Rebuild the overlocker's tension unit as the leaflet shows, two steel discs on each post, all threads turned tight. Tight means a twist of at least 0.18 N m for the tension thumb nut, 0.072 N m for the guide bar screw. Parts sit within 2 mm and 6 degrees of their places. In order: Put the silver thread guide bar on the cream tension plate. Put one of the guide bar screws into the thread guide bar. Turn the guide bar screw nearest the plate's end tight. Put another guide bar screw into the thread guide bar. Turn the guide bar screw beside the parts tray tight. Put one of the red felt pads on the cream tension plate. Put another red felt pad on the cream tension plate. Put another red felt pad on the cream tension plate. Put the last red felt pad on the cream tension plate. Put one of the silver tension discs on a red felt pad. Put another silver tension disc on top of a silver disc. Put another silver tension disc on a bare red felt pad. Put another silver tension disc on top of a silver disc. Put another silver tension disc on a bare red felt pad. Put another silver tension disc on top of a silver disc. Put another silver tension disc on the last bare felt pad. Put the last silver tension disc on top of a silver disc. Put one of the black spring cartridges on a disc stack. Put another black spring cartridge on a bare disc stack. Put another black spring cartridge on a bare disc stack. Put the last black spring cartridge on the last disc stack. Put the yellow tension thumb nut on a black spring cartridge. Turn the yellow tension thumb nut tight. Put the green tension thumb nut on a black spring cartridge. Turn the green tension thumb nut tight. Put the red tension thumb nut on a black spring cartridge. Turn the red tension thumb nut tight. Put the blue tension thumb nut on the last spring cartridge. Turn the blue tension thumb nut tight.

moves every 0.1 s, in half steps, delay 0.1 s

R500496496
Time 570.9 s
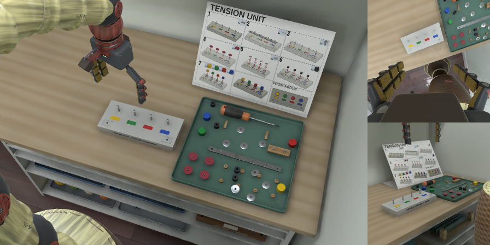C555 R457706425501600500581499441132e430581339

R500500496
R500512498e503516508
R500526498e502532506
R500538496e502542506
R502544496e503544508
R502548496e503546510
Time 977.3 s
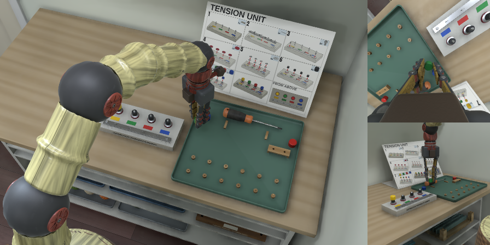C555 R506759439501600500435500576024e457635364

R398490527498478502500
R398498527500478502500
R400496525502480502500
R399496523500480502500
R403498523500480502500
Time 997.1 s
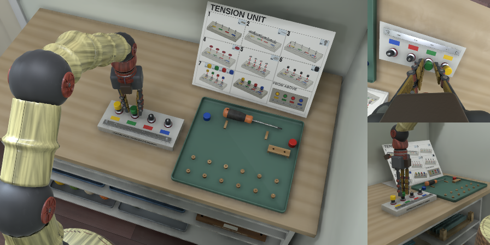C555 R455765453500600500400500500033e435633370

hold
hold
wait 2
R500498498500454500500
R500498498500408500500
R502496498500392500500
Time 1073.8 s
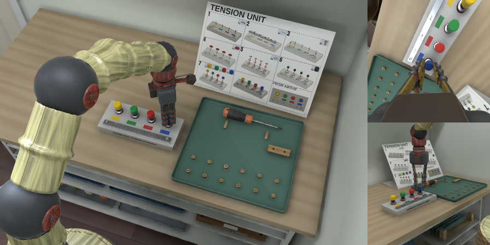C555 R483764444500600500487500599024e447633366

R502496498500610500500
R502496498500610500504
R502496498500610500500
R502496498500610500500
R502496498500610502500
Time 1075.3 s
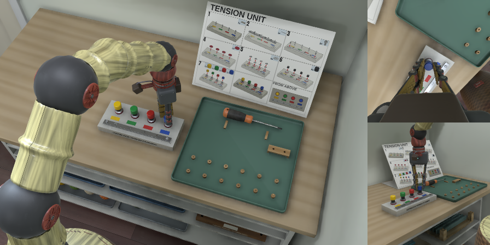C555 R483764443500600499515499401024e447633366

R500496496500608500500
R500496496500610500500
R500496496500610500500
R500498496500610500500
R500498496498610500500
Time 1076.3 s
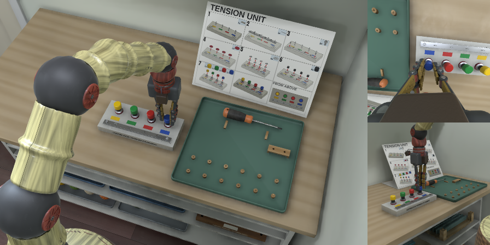C555 R483765444500600500402500520024e447633366

R500496496
hold
hold
hold
hold
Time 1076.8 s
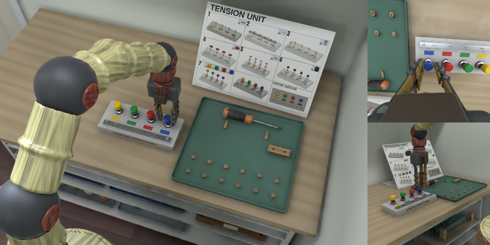C555 R483765443500600500402500522033e447633365

R500496498500454500500
R500496498500406500500
R502496498500390500500
R502496496500390500500
R502496496500390500500
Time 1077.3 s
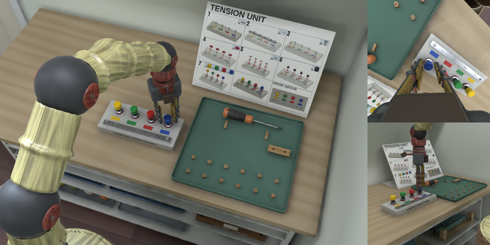C555 R483765443500600500409500458033e447633366

R500496496500390500500
R500496498500390500500
R502496498502390500500
R502496498502390502500
R502496496500390500500
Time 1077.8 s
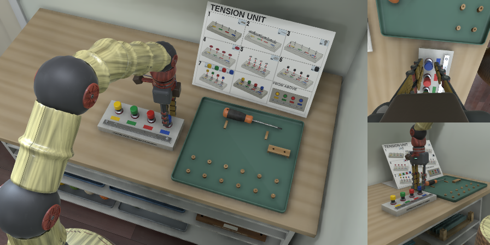C555 R484764443500600500491500400033e447633366

R502496498500390500500
R500496498500390500500
R502498498500390500500
R502498498500390500500
R500496498502392500500
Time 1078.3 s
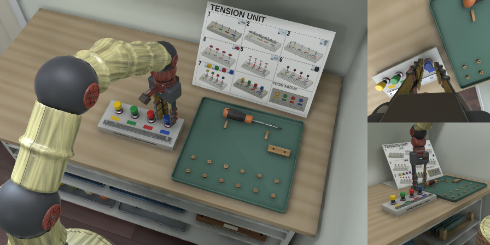C555 R484765443500600499582499442033e447633366

R500496498502390500500
R500496498500390500500
R500496498500390500500
R500496498502390500500
R500498498502390500500
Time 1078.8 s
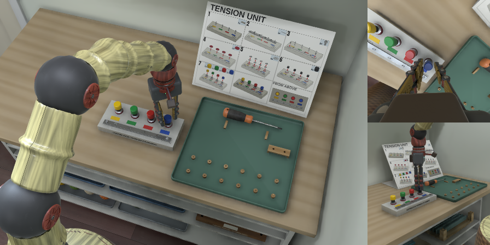C555 R484764444500600500591500541033e447633366

R500498498500390500500
R500496498500390500500
R500496498502390500500
R500496496502390500500
R500496496502390500500
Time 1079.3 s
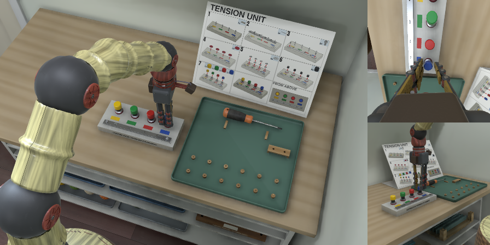C555 R484765444500600500510500599033e447633366

R500496498502390500500
R500498498500390500500
R500498496500398500484
R500496496500440500500
R500496496502490500500
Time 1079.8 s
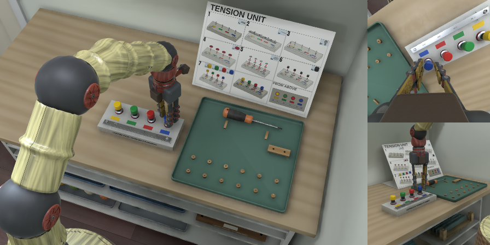C555 R483765444500600500424500565033e447633366

R500496498502546500500
R502496498500588500500
R502496500500606500500
R502496500500610500500
R502496498500610500500
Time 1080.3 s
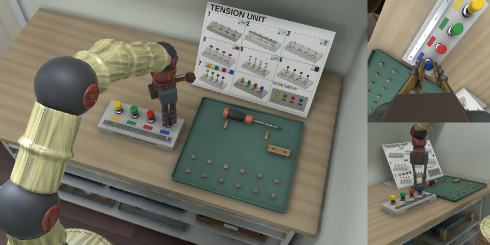C555 R483765444500600501476499597024e447633366

R502496498498610500500
R502496498498610500500
R502496498498610500500
R502496498498610500500
R502496498500610500500
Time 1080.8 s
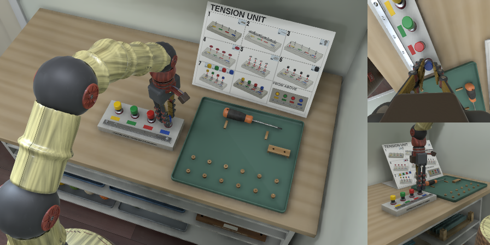C555 R484765444501600500572499570024e447633366

R502496498500610502500
R502496498500610502500
R502496498500610502500
R502496496500610502500
R502496496500610502500
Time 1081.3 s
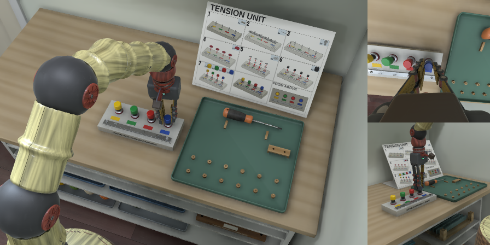C555 R484765443501600500596499473024e447633366

R502496496500610502500
R502496496500610502500
R502496496500610502500
R502496496500610500500
R500496496500610500500
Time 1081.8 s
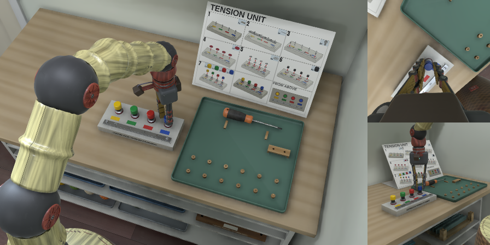C555 R484765443500600499526499403024e447633366

R500496496500610500500
R500496496500610500500
R500496496500610500500
R500496498500610500500
R500498498500610500500
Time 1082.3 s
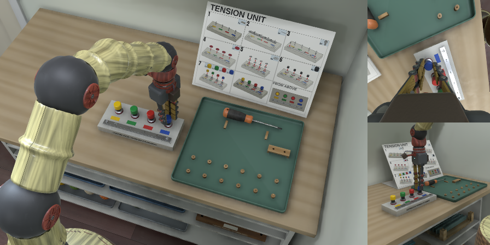C555 R483765443500600500430500429024e447633366

R500498498500610500500
R500498498498608500500
R500498498498602502510
R500498498500564502509
hold
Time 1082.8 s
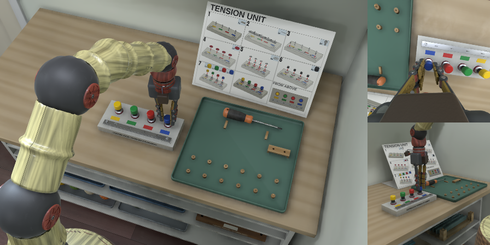C555 R483765444499600500402499518024e447633366

R500498498500502500500
hold
hold
hold
hold
hold
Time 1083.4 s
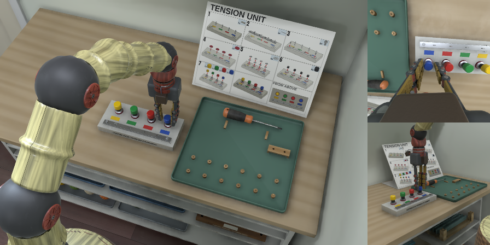C555 R483765444500600500402500521033e447633366

R502496496500454500500
R502494496500410500500
R500494496502394500500
R500496496502392500500
R500496496500392500500
